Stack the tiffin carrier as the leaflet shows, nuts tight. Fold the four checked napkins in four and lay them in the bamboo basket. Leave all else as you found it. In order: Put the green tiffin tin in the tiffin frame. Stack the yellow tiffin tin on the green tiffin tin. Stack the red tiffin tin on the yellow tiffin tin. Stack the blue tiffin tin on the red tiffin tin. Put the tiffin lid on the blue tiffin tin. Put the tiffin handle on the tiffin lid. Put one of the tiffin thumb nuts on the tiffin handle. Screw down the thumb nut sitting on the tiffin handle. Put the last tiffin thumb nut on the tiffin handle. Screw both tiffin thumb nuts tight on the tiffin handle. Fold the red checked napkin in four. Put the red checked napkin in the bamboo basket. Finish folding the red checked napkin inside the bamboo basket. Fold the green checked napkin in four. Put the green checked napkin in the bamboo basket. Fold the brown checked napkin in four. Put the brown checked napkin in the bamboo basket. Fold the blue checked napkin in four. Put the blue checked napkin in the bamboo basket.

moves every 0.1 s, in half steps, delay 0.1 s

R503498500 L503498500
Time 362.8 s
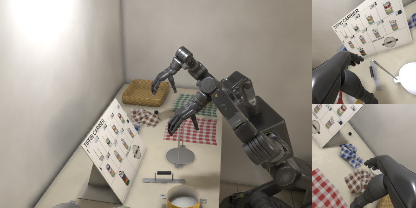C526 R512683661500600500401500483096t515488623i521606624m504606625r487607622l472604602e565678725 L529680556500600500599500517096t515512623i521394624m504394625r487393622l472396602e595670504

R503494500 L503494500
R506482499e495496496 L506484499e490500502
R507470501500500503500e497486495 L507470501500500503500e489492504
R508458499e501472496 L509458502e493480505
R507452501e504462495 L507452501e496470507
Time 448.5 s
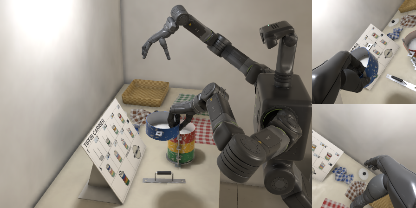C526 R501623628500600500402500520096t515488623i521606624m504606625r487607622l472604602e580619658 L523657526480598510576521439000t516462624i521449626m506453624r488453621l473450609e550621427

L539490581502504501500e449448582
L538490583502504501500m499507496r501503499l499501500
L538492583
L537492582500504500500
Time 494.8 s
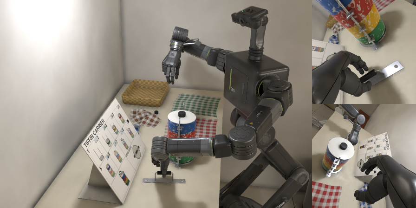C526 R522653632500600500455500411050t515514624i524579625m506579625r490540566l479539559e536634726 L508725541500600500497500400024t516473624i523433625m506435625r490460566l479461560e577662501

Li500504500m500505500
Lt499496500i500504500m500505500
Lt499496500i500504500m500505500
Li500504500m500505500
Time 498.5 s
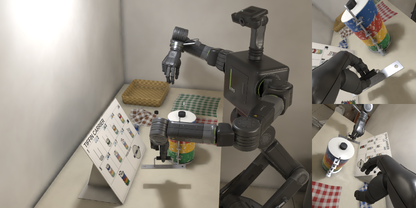C526 R522653632500600500455500411050t515514624i524579625m506579625r490540566l479539559e536634726 L507699536500600500500500400010t515467624i524442625m507442625r490458556l478458551e579648497

L498402483500486500500e509454492
R503498500 L500404487500486500500e508452494
L501410493500486500500
L500418497500486500500
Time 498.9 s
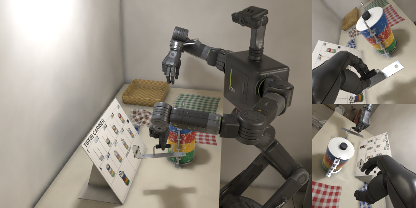C526 R522653632500600500455500411050t515514624i524579625m506579625r490540566l479539559e536634726 L507681533500600500509500400010t515467624i524442625m507442625r490458556l478458551e580640495

L501424498500484500500
L503430503500480500500
L510434510500474500500
L515434520500468500500e527466486
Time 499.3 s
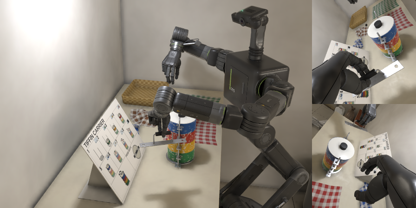C526 R522653632500600500455500411050t515514624i524579625m506579625r490540566l479539559e536634726 L507667533500600500521500402010t515467624i524442625m507442625r490458556l478458551e582634494

L519434531500466500500e531462487
L524440540500466500500
L528448548500466500500i498512496m498514493r500499499
L529456552500464500500
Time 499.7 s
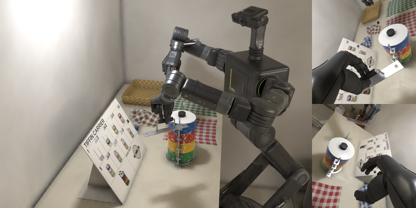C526 R522653632500600500455500411050t515514624i524579625m506579625r490540566l479539559e536634726 L510655539500600500543500410010t515467624i524442625m507442625r490458556l478458551e588628492

L529468552500464500500
L528478551502464501500
L529488550502466501500
L529494550502466501500
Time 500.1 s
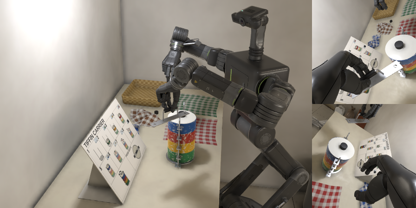C526 R522653632500600500455500411050t515514624i524579625m506579625r490540566l479539559e536634726 L516650551500600500565500424010t515467624i524442625m505443625r490457556l478458551e592623491

L529496552500464500500e512468505
L528496554500464500500e509462508
L530496558501464498500
L530498561501466498500
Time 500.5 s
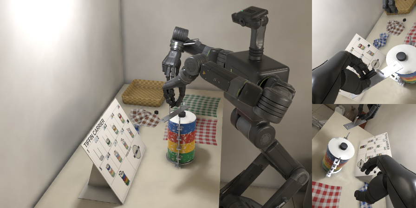C526 R522653632500600500455500411050t515514624i524579625m506579625r490540566l479539559e536634726 L520649560499600500580500439010t515467624i524442625m505443625r490457556l478458551e594617492

L529498562500466500500
L528498564500464500500
L527498568500466500500
L524502571500466500500
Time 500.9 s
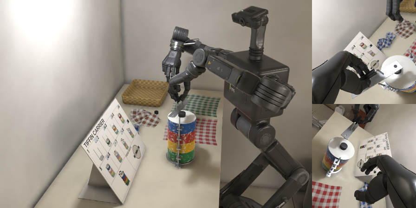C526 R522653632500600500455500411050t515514624i524579625m506579625r490540566l479539559e536634726 L526650572500600500592500460010t515467624i524442625m505443625r490457556l478458551e590609497

L522510575500470500500
L517522571500474500500e458458558
L513534547501484498500e469476542
L506536518
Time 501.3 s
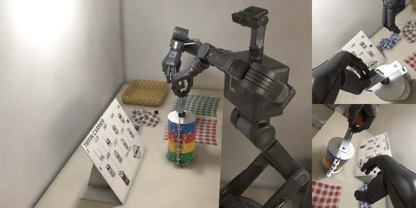C526 R522653632500600500455500411050t515514624i524579625m506579625r490540566l479539559e536634726 L529653586500600499597500478010t515467624i524442625m505443625r490457556l478458551e583601508

L503524500
hold
Lt501476491i497513495
hold
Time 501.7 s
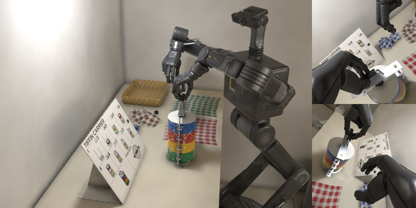C526 R522653632500600500455500411050t515514624i524579625m506579625r490540566l479539559e536634726 L530657587500600500598500479010t515467624i524442625m505443625r490457556l478458551e582602508

hold
L501500498502500501500
L500502497502502501500
L498506496503504503500
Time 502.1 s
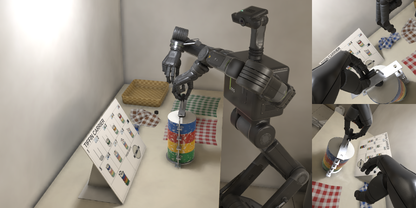C526 R522653632500600500455500411050t515514624i524579625m506579625r490540566l479539559e536634726 L530657587500600500598500479010t515467624i522442625m505443625r490457556l478458551e582603507

L498508496504504501500
L500506497504504501500
L500504497
L501502498502502501500
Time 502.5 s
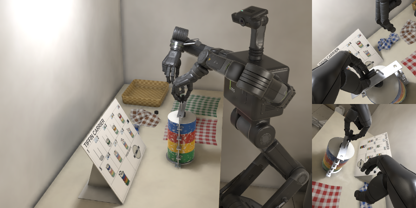C526 R522653632500600500455500411050t515514624i524579625m506579625r490540566l479539559e536634726 L529659587499600503597501476010t515467624i522442625m505443625r490457556l478458551e582605506

L501500498
hold
hold
Lt500477491
hold
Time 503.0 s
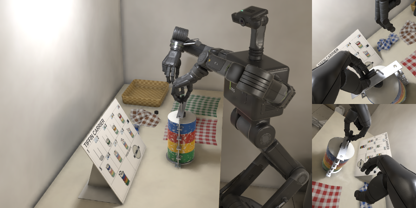C526 R522653632500600500455500411050t515514624i524579625m506579625r490540566l479539559e536634726 L529659587499600503597502476010t515467624i522442625m505443625r490457556l478458551e582605505

L501500498
L501504498
L501510498
L501514498
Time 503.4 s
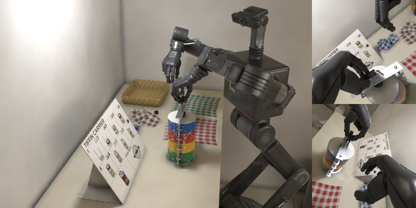C526 R522653632500600500455500411050t515514624i524579625m506579625r490540566l479539559e536634726 L529660587499600503597502476010t514468624i522443625m505443625r490457556l478458551e582606505

L504516498
L503516497
L503514497
L502514494
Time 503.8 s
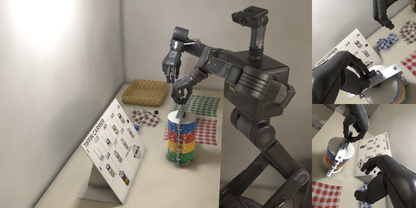C526 R522653632500600500455500411050t515514624i524579625m506579625r490540566l479539559e536634726 L529662588498600503597502476010t514468624i522443625m505443625r490457556l478458551e581607505

hold
hold
Lt504485494i499507497m501505498
hold
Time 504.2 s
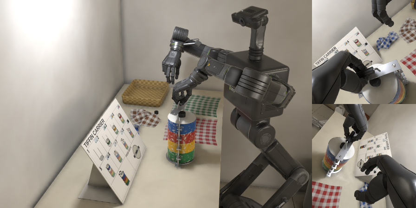C526 R522653632500600500455500411050t515514624i524579625m506579625r490540566l479539559e536634726 L529664587499600503597502476000t514457621i522449623m505450622r490457556l478458551e581607505

hold
Lt503485493i499508497m499507497
Lt503484493
L501498498501498498500
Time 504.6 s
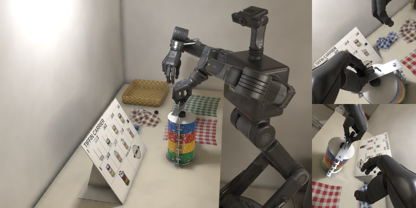C526 R522653632500600500455500411050t515514624i524579625m506579625r490540566l479539559e536634726 L529664587499600503597502476000t515456621i522448624m506450622r490457556l478458551e581607505

L501498498500496497500i499509496
L504500498499494494500m500507497
L504500498498492493500
L507500498498490493500
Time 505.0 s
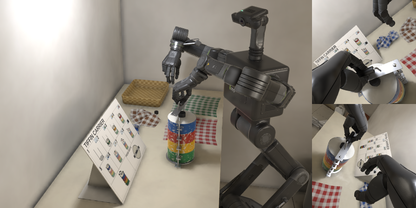C526 R522653632500600500455500411050t515514624i524579625m506579625r490540566l479539559e536634726 L529664587502600503598498480000t515456621i523449624m506451623r490457556l478458551e580607506

L505500497499490494500t502484493i498510496
L505500497499490494500
L504500498501492493500m499508496
L504500498499492492500t502483493
